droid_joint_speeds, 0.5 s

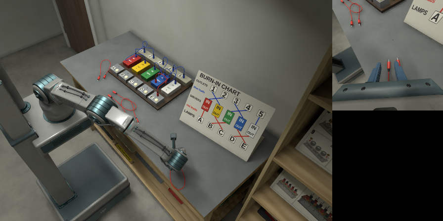R joints 79 71 15 51 18 86 46, 338 -537 68, 36 56 -75, 84 -54 0, 34. Torso joints 540. Base. Camera -138 -1042 1164, 44 49 -75, 74 -67 -1

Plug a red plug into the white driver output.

[0.04, 0.04, 0.02, 0.01, 0.05, -0.05, 0.04, 0.69, 0.000, 0.000, 0.000, 0.000]
